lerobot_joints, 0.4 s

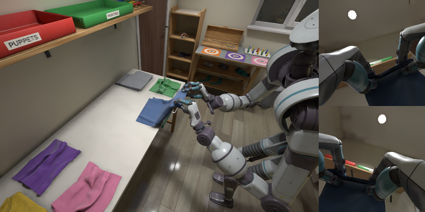R joints 24 29 -39 131 -96 -33 107, 579 -6 1077, 94 33 -7, 8 -2 100, 0, tips 22 38 153, 29 58 153, 5 56 152. L joints 8 14 -9 132 0 9 15, 582 106 1072, 93 -36 -8, -8 -1 -100, 0, tips 21 -38 154, 29 -59 154, 4 -58 153. Torso joints 480. Base. Camera 438 768 1649, 27 -68 -68, -92 -40 4
{"right_j1.pos": 23.6, "right_j2.pos": 28.7, "right_j3.pos": -39.3, "right_j4.pos": 130.6, "right_j5.pos": -96.4, "right_j6.pos": -32.7, "right_j7.pos": 107.3, "right_grip.pos": 0, "right_thumb_x.pos": 21.6, "right_thumb_y.pos": 37.7, "right_thumb_z.pos": 152.9, "right_index_x.pos": 29.4, "right_index_y.pos": 57.6, "right_index_z.pos": 153.2, "right_middle_x.pos": 4.5, "right_middle_y.pos": 56.2, "right_middle_z.pos": 152.3, "left_j1.pos": 7.9, "left_j2.pos": 14.2, "left_j3.pos": -8.9, "left_j4.pos": 131.7, "left_j5.pos": 0.4, "left_j6.pos": 9.1, "left_j7.pos": 15.2, "left_grip.pos": 0, "left_thumb_x.pos": 20.6, "left_thumb_y.pos": -38.0, "left_thumb_z.pos": 153.7, "left_index_x.pos": 29.4, "left_index_y.pos": -58.6, "left_index_z.pos": 153.6, "left_middle_x.pos": 3.9, "left_middle_y.pos": -58.2, "left_middle_z.pos": 153.4, "t1.pos": 479.8, "forward.pos": 0.0, "left.pos": 0.0, "turn_left.pos": 0.0}

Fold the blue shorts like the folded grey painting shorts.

{"right_j1.pos": 24.7, "right_j2.pos": 29.7, "right_j3.pos": -40.6, "right_j4.pos": 131.1, "right_j5.pos": -102.1, "right_j6.pos": -34.4, "right_j7.pos": 110.7, "right_grip.pos": 0, "right_thumb_x.pos": 25.6, "right_thumb_y.pos": 73.1, "right_thumb_z.pos": 138.7, "right_index_x.pos": 28.1, "right_index_y.pos": 36.5, "right_index_z.pos": 142.6, "right_middle_x.pos": 6.6, "right_middle_y.pos": 48.3, "right_middle_z.pos": 147.4, "left_j1.pos": 8.0, "left_j2.pos": 13.8, "left_j3.pos": -8.7, "left_j4.pos": 131.6, "left_j5.pos": -0.2, "left_j6.pos": 13.7, "left_j7.pos": 14.4, "left_grip.pos": 0, "left_thumb_x.pos": 25.9, "left_thumb_y.pos": -78.5, "left_thumb_z.pos": 137.0, "left_index_x.pos": 27.5, "left_index_y.pos": -35.4, "left_index_z.pos": 141.6, "left_middle_x.pos": 6.9, "left_middle_y.pos": -48.6, "left_middle_z.pos": 147.1, "t1.pos": 479.8, "forward.pos": 0.0, "left.pos": 0.1, "turn_left.pos": 0.0}
